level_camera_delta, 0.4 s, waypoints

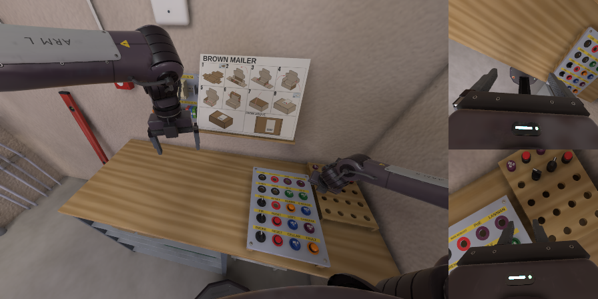R 442 606 390, 30 87 40, 81 0 -59, 40. L -148 333 356, 0 100 0, 98 0 18, 110. Base. Camera 734, 0 69 72, 100 0 0

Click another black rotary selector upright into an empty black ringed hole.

R595513581500448501500 L500500500 B500500500
